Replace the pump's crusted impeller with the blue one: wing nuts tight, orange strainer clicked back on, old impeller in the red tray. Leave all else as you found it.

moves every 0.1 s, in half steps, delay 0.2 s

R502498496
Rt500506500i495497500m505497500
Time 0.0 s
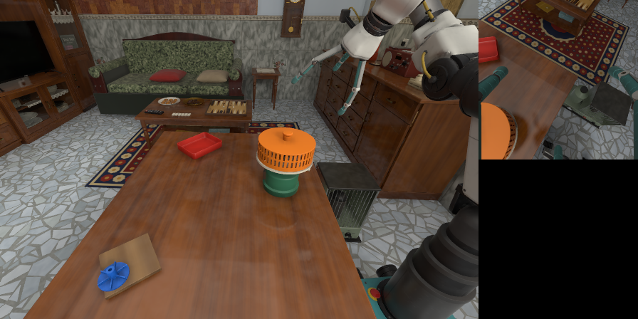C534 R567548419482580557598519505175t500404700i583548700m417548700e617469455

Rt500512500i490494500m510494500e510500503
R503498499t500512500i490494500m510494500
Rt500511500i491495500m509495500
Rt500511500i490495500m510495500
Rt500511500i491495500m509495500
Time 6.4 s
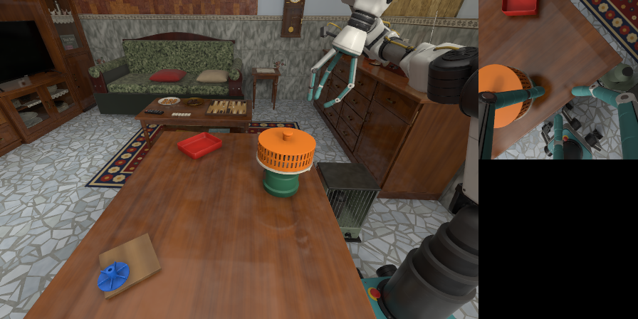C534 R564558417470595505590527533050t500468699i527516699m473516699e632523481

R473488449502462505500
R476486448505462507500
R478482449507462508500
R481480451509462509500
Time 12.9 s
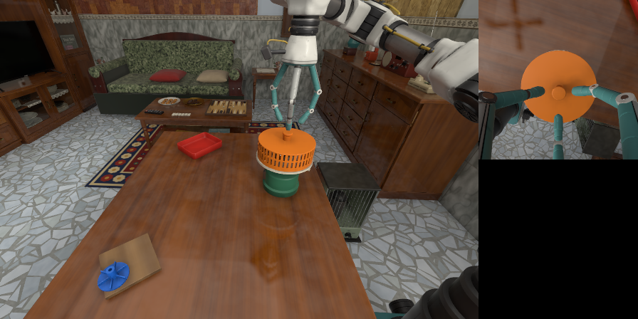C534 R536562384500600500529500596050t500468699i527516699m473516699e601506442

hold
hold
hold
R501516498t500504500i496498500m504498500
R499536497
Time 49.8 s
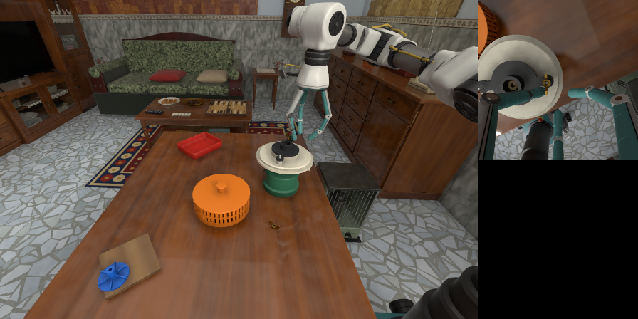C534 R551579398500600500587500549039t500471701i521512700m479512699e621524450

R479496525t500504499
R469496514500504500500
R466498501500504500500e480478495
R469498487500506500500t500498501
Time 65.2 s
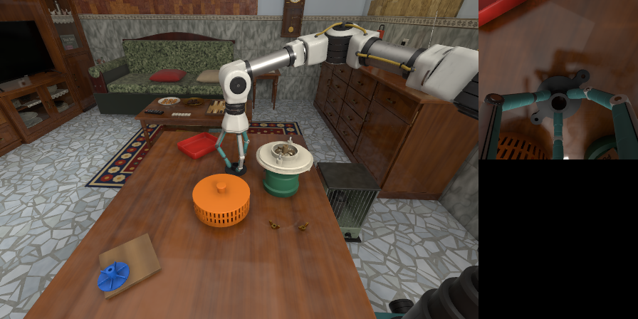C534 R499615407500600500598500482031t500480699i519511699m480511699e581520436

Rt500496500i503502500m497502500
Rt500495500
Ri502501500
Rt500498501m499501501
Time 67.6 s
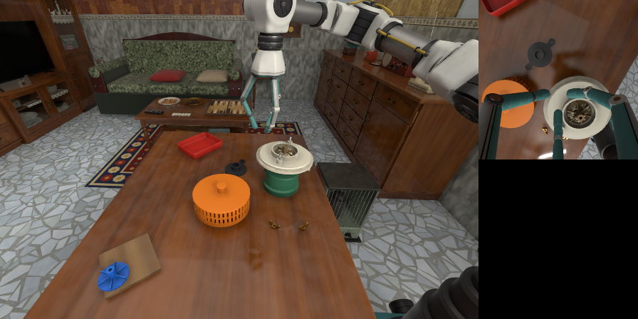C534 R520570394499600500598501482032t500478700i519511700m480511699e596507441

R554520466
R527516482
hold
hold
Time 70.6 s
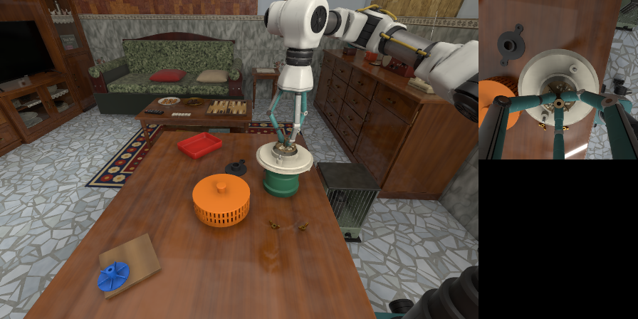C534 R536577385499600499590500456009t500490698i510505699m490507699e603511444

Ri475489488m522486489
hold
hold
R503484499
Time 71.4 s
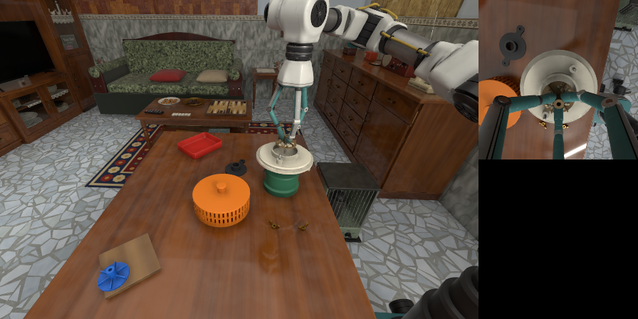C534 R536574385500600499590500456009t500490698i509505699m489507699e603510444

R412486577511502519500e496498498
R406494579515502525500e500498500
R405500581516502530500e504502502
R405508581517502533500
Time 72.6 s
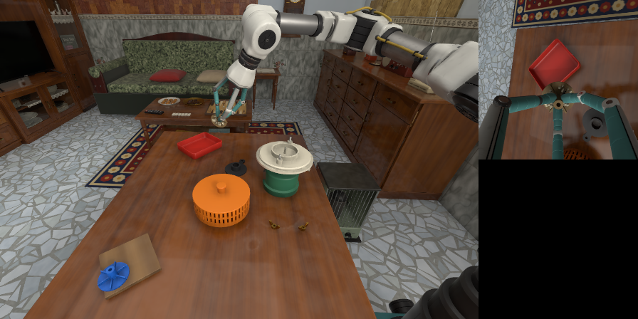C534 R484577428456587524577550460009t500490698i507507699m488506699e599512443

R430578557511500523500
R452578539
R475566519504500511500t499515495m526489489
R491542505
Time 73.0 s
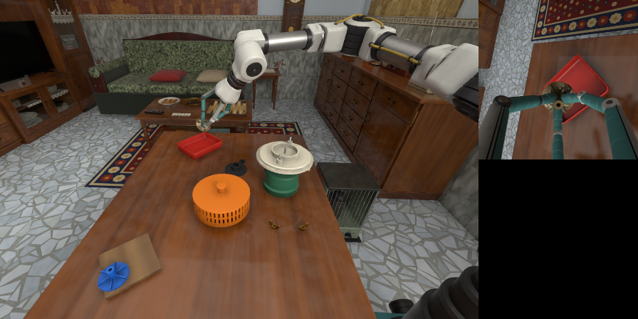C534 R470587439445578529569563464009t500490698i507507699m488506699e596516442

hold
hold
hold
hold
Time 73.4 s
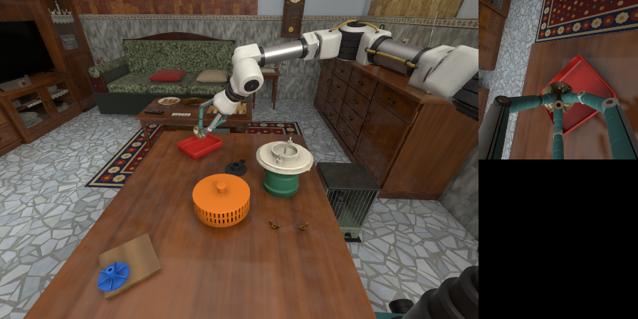C534 R466596442441575531566566465009t500491698i508507699m488507699e593519442

R500522504t499515495i476487489m527489488
R499546511
R499562511t499515495e483514494
R499560506t499515494
R502544501t499515494
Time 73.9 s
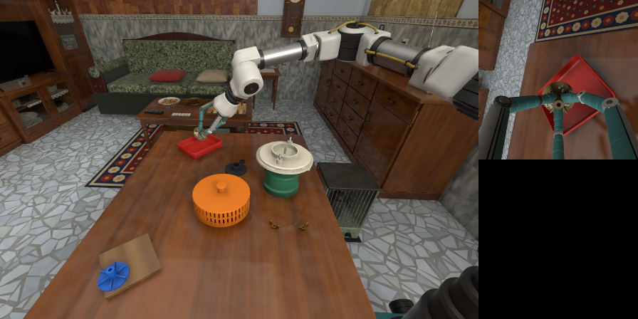C534 R466600443441575531566566465009t500491698i508507699m489507699e593520442

R503532499t499514495
Rt499514495
Rt499511496i481491492m520491492
Rt500504499i493498498m507497498
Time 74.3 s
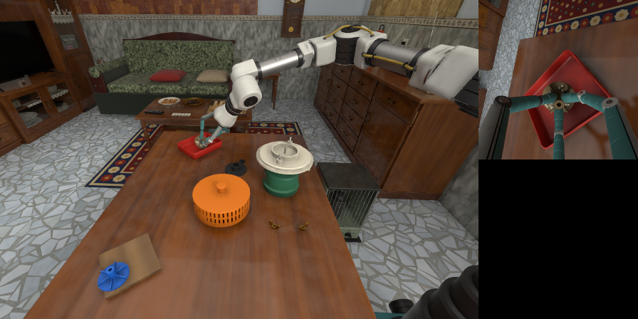C534 R466609444441575531566566465009t500491698i508506699m489507699e590522441

Rt500500499i500501500m499500500
Rt500500499i501502500m499501500
Rt500500499i501502500m498502500
R504498497t500499500i502502500m498502500
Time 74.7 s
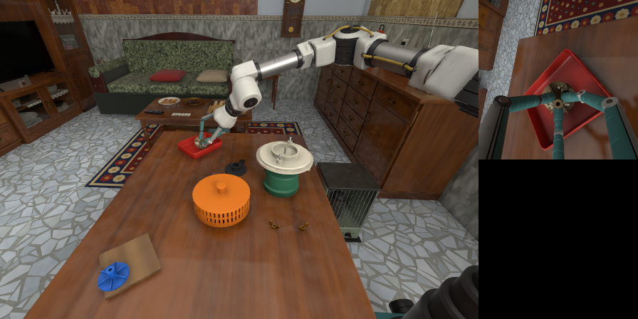C534 R466610444441575531566566465012t500489699i509506699m488507700e590522441

Rt500495500i505503500m496503500
Rt500487501i510505500m491505500
Rt500487501i510504500m492504500
Rt500492501
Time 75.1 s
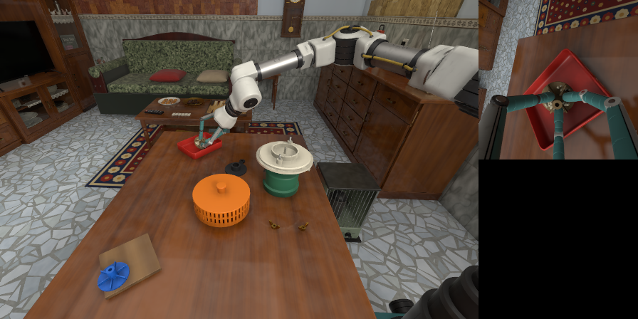C534 R466610444441575531566566465017t500487699i511508699m486509700e590522441

Rt500498500m498500500
hold
hold
hold
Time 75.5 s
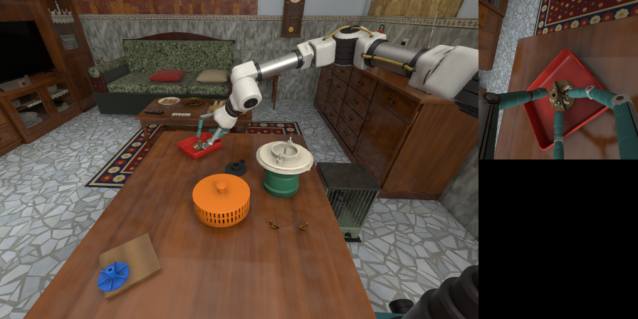C534 R466610444441575531566566465039t500473700i522513699m478513700e590522441

R503468499
R502442492t500502500i498499500m503498500
R494438462501500498500t500503499i497498499m504498499
R487458425500498496500t500509498i489493497m512493497
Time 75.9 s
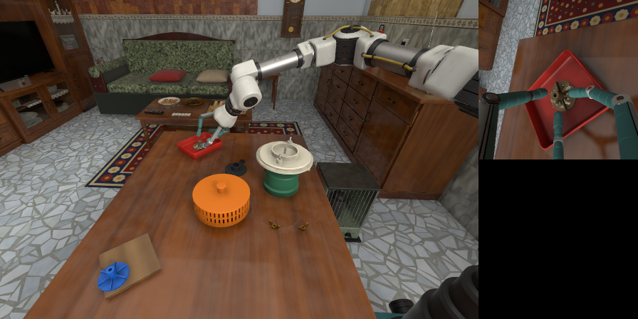C534 R466608444441575531566566465039t500474699i522513699m477513700e590522441

R478476394498494495500t500501500i499499500m502499500
R475486381498490495500t500506499i492496498m508495498e448480470
R478490376497484496500t500497501i505503502m495503501e450482469
R478490376496482498500t500498501m495503501e451484468
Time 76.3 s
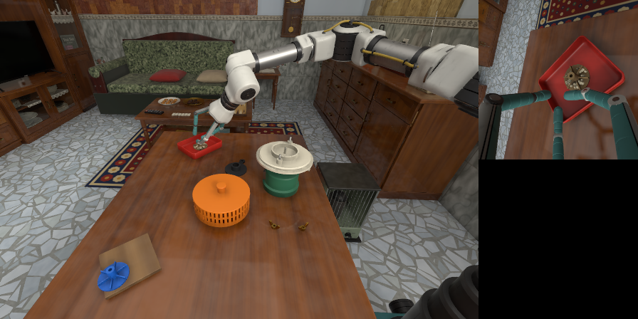C534 R464601434442576530568565465023t500480698i515508697m486508698e587519439

R478492376496478500500e457492470
R478492376496478503500e458494471
R477496378498476504500e460498472
R477496378498478504500e453498464
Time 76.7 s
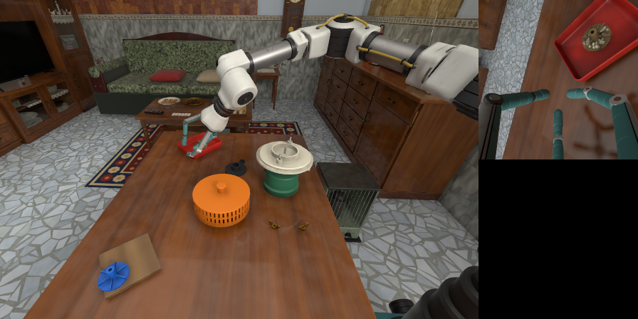C534 R459600409440577521572563473032t500478699i519511699m481511699e579515433

R478498376499478502500e452496461
R478496376500478500500
R476496375500478500500
R475496377502478501500
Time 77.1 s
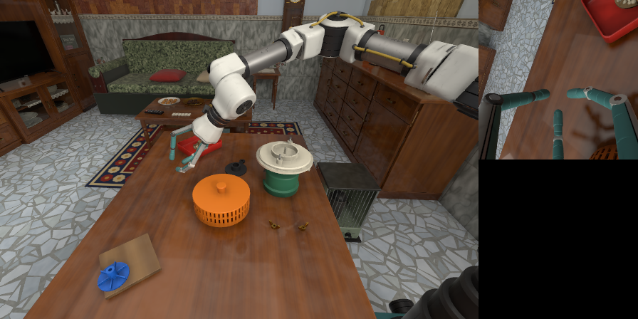C534 R455599390437577513574564481032t500477699i519511699m480511699e570514427

R477498378502478501500e448502446
R478498376501478498500e448500442
R475496377501478494500e445502434
R473498376502478486500e438512421
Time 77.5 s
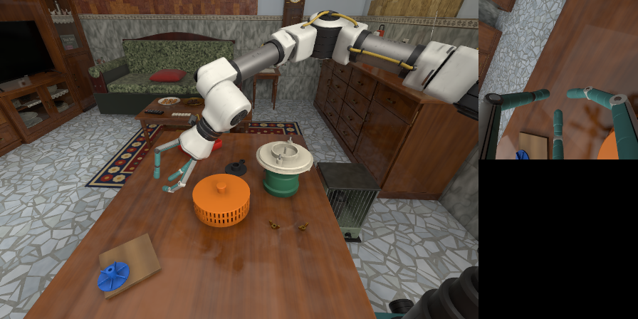C534 R449600365436577504576564493032t500477699i520511699m480511699e561513418

R471498377503478475500e437514410
R469498376504480469500e432528394
R469496376502482463500e432534378
R470498374501482461500
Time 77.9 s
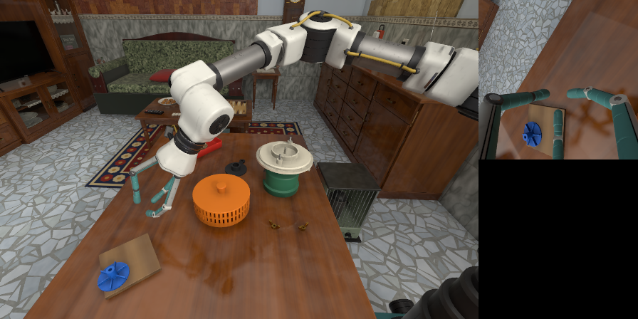C534 R445600343445583498583556504032t500477699i520511699m480511699e550513404

R470500374500486462500
R473504382501488470500
R481512406501492480500
R488516438501496489500
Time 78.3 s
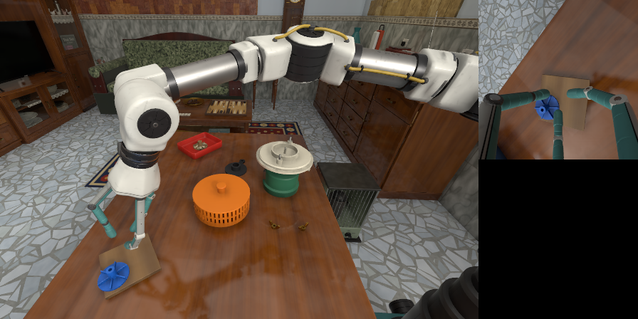C534 R440601320466594494593534514032t500477699i520511699m480511699e539520380

R496512471
hold
hold
hold
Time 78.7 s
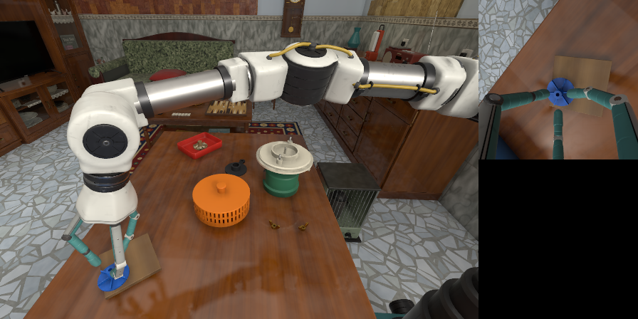C534 R438604310474596494595527516032t500477699i520511699m480511699e535526361

hold
R491512496504492497500t500502500i498499500m502499500
R485526495507484495500t500505500i496498500m504498500
R487538494508482493500
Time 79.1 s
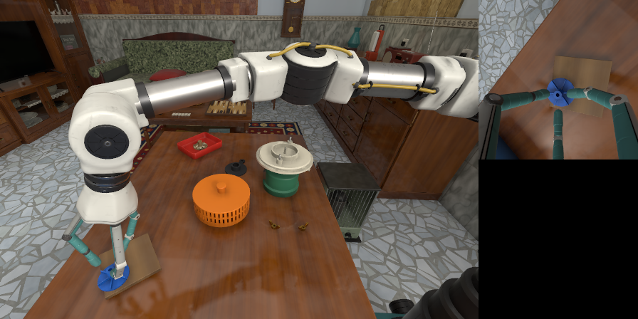C534 R438604310473596494595527516032t500478699i520511699m480511699e535526361

R495536496505486494500t500503499i496498499m504498499
R501522498t500507498i490494497m510494497
R504510500t500501500i498499500m502499500
Rt500505499i494497498m505497498
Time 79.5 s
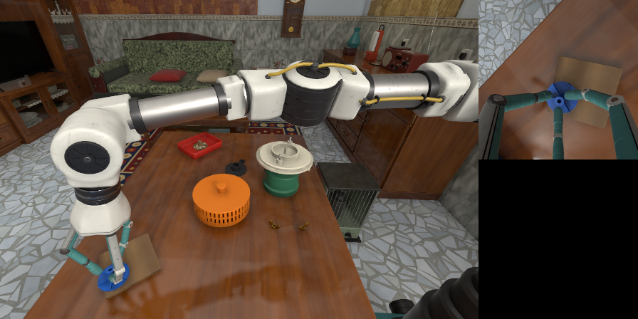C534 R436610309478597495594522526021t500483699i515509699m485509699e534532350

Rt500499501i501501501m499501501
Rt500505499i494496498m506496498
Rt500509497i488493496m512493496
Rt500511496i485491494m515492494
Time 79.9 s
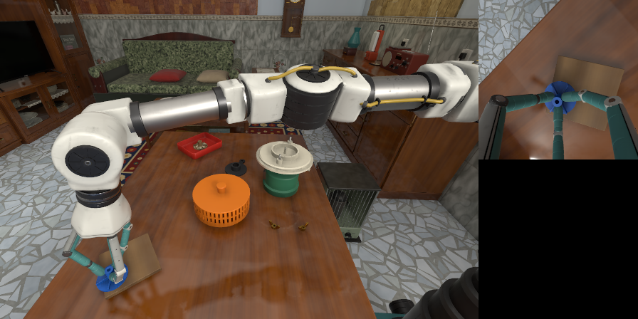C534 R436611310478597495594522527014t500485699i511507698m488507698e534534349

Ri487492495
Rm513492495
hold
hold
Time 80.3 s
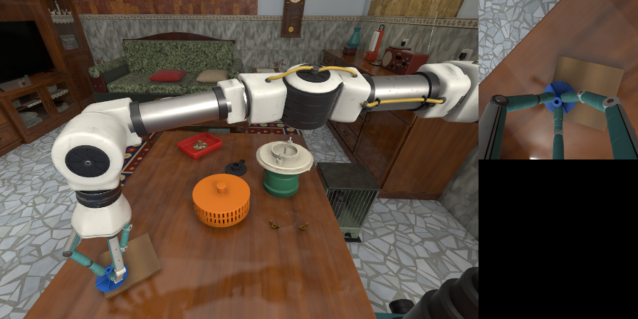C534 R436611310478597495594522527010t500487698i509506698m490506698e534534349

hold
hold
hold
R506498501
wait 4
R508468502500500504500
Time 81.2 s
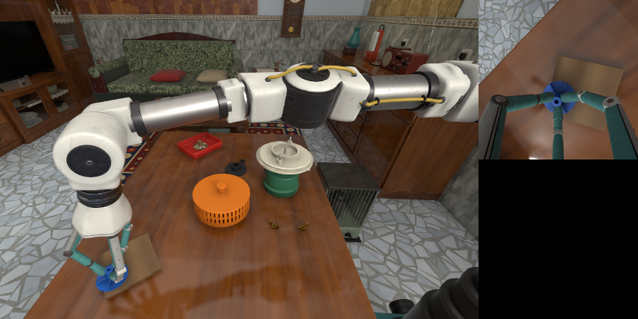C534 R436611310478597495594522527010t500487698i509505698m490505698e534533350

R513438504499500506500
R524416514498502514500
R538418523496504518500
R548424530496506522500
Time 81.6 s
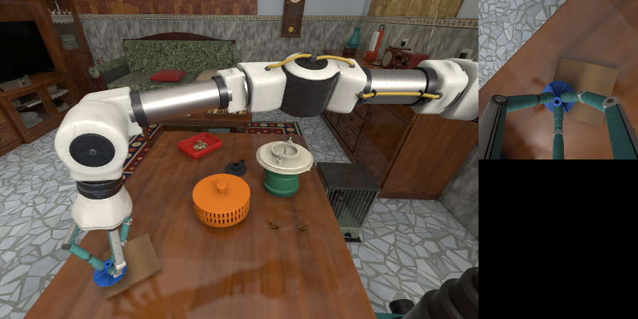C534 R437605310476597495593525527010t500487698i509505698m491506698e534530354

R560428538493506528500
R573432542491508531500
R587436553491510538500m512491495
R600440560490512539500
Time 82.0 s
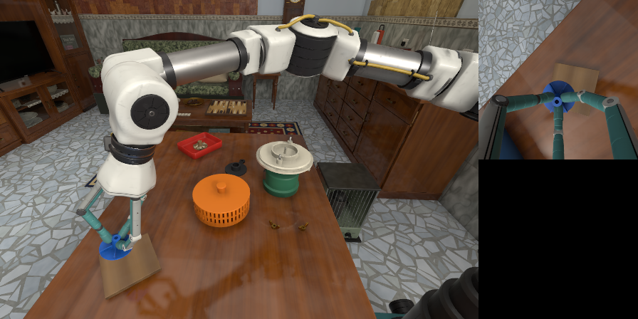C534 R443593315463593494590537523010t500487698i509505698m491506698e538516377

R609444564490512535500e588438625
R612450567490512524500e589450610
R611458569493514514500
R608462570496514505500
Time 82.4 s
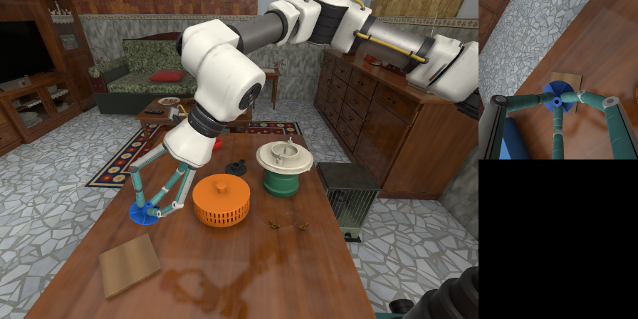C534 R459580328440579491578561513010t500487698i509505698m491506698e552503402

R607466572497516501500
R607468572498516499500
R609474573501516498500e584498570
R608478575501516498500e589502568
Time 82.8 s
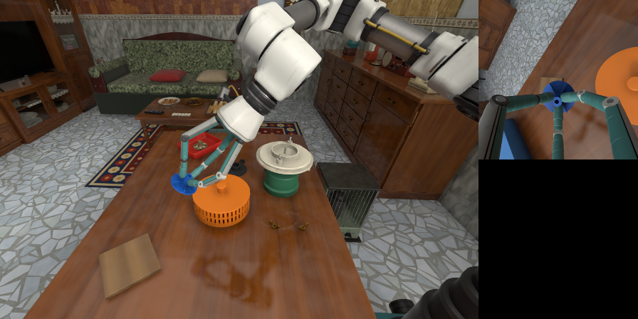C534 R478574341435576494576565504010t500487698i509505698m491506698e568497418

R608480575502516492500e589508563
R607482574502518483500e585514559
R602486574502518468500e573514546
R596488573501518452500
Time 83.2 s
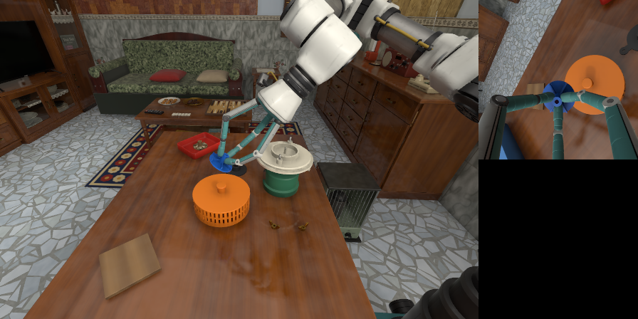C534 R495570354435576500576564497010t500487698i509505698m491506698e583497430

R594490572498516444500
R596490573497514445500i488491495m511490495
R599496575497510456500
R603502576497508470500
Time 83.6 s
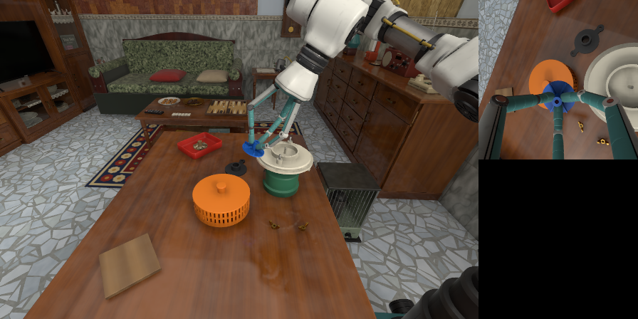C534 R516569370459591506590541487010t500487698i509505698m491505698e594500437

R591510564498506481500
R569518547499504488500
R539518525
hold
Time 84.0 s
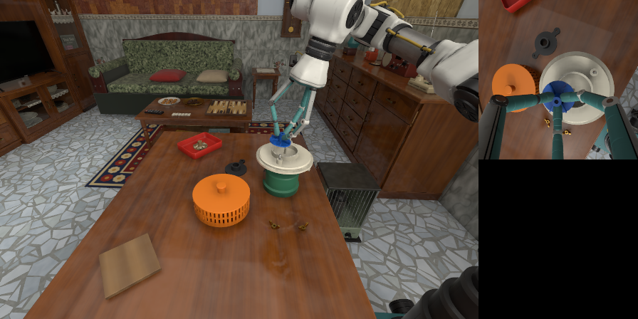C534 R534571383476597505595524482010t500487698i509505698m490505698e607509445

R506502501
hold
hold
hold
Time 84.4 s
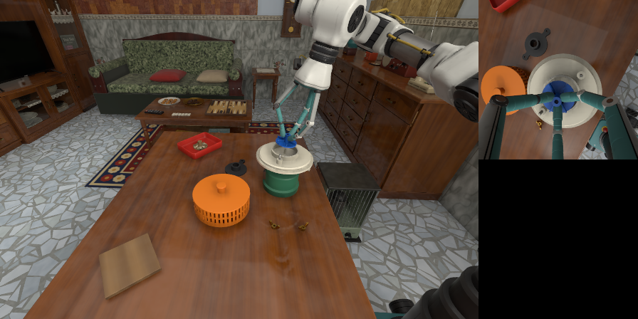C534 R537573385478597505596522482010t500487698i509505698m490505698e611513447

hold
hold
R499498497
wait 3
R502496496
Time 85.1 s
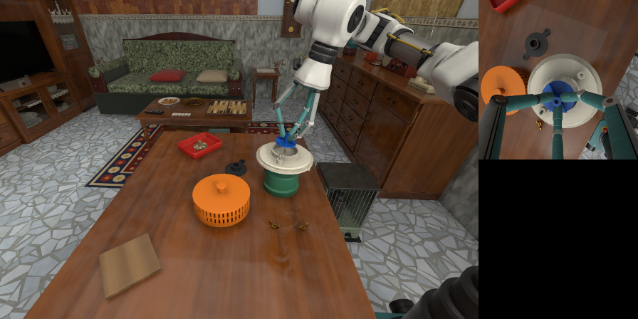C534 R537573385478597505596522482010t500487698i509505698m490505698e611513447

R499498497501500498500
R499504497499500493500
R499508497498500490500
R499512497499500488500i489491495m512492495e491492496
R499510497500500491500
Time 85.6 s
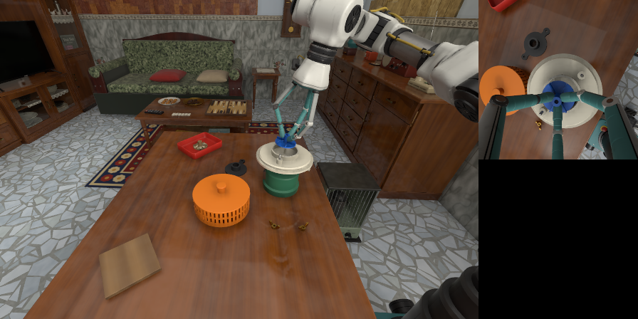C534 R537574385481598505596520482010t500487698i509505698m490505698e610512446

R499510497
R502510496499500497500
R503512499
R501510498
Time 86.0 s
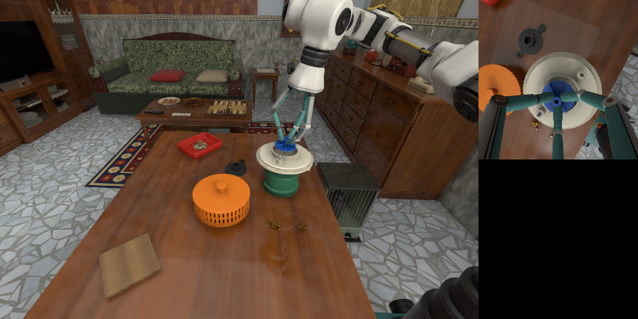C534 R536576385486599505597515482010t500487698i509504698m490505698e608510445

R501510498
R502510496
R502514496
R501518498i488493495
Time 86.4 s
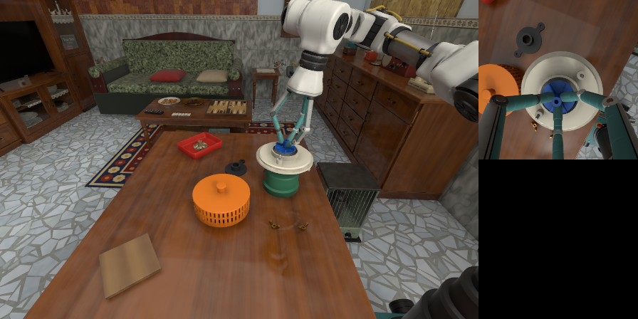C534 R536578385486599504597515482010t500486698i509504698m491505698e608511445

R501520498
R503522499
R501522498
R501524498
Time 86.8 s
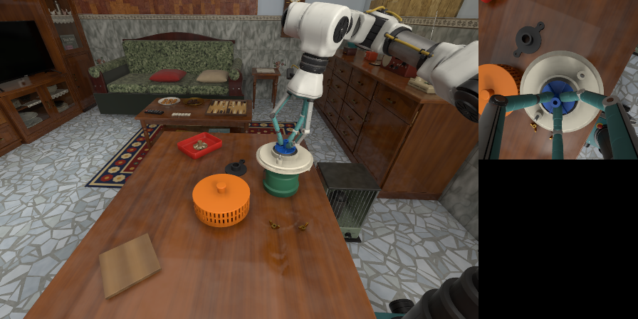C534 R536579385486599505597515482010t500486698i509503697m491504697e608512446

R500526500
R500526500i489495497m510492496
R501526498
R501524498
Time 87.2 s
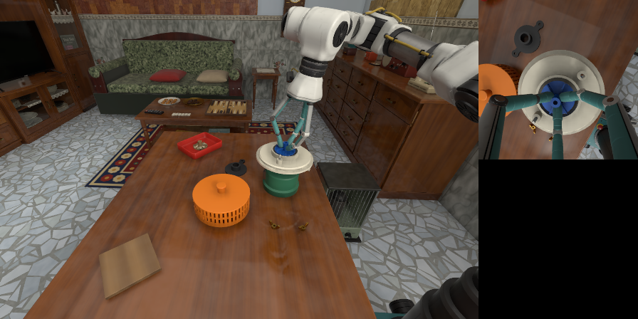C534 R537581385486599505597515482010t500486698i509503696m491504697e608512446

R501524498
R500524500
R500526500
R500524500i487495496m512494496
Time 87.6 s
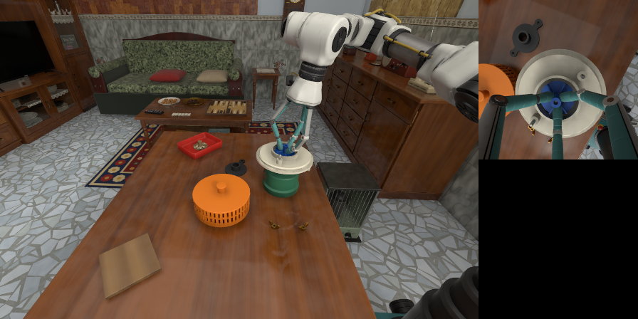C534 R537584385486599505597515482010t500486698i509503696m491504697e608513446

hold
hold
R501504498
R502490496
R502488496
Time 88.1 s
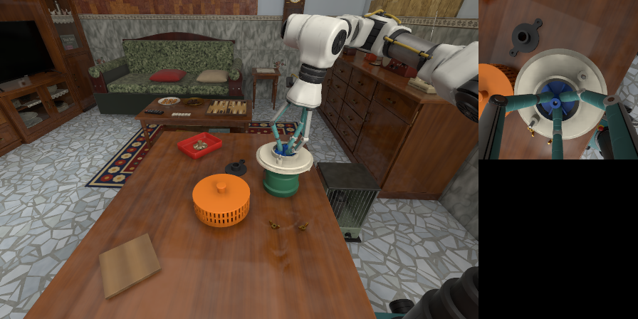C534 R537585385485599505597515482010t500486698i509503696m491504696e608514446

R502490496
hold
Ri487493495m513492494
hold
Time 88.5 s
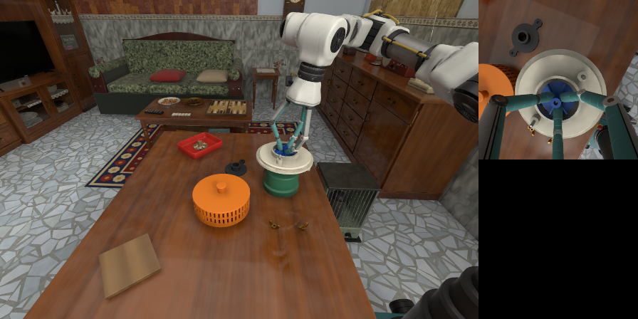C534 R537584385486599504597514482010t500486698i509504697m490505698e607514446

hold
R504496497
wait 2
R502496496
Rt500506498i492495497m508495497
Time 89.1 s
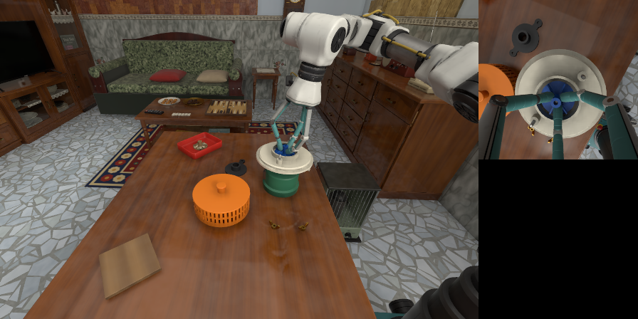C534 R537584385486599504597514482010t500486698i509504697m491505697e607513446

Rt500501500i499499500m501499500
Rt500499500i501500500m499500500
Rt500499500i501501500m499501500
Rt500498500i501501500m498501500
hold
hold
Rt500501500
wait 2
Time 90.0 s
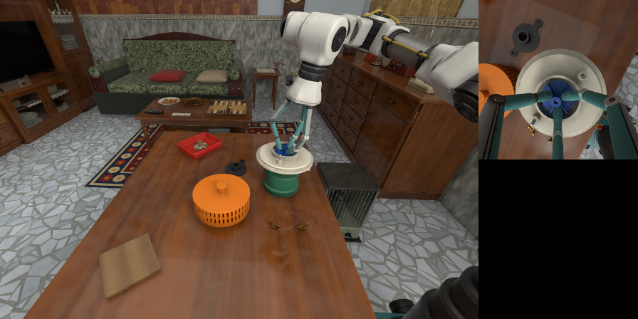C534 R537583385486599504597515482016t500483699i512505698m488506698e607513446

R502472496
R498448499t500499500i501501500m499501500
R476440513t500492500i508505501m492505501
R451454527499500497500t500486500i514509501m486508501
R420472546500500496500t500488500i513508501m488508501
R402486555499500493500i508505501m492505501e458480482
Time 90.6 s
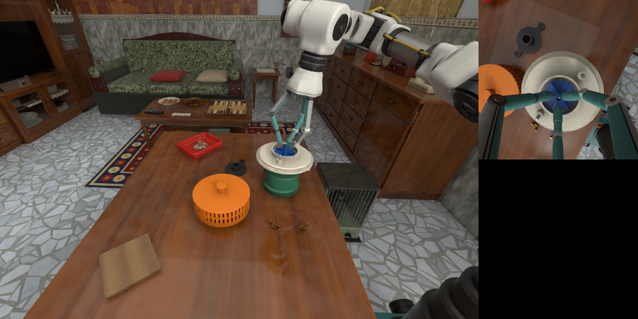C534 R535577385486599504597515482021t500481699i514507698m486508698e607512445

R395496560499500493500e452480479
R394506562497500492500t500499500e447484477
R401526559497498492500i501501500
R409550554499498493500
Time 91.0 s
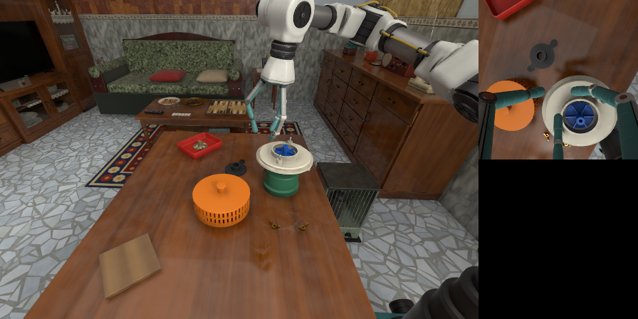C534 R520574395490599503598510482049t500469699i527515699m473515700e600508442

R430580539499498493500
R450600529498500495500
R472612517498500495500
R484610510e472538493
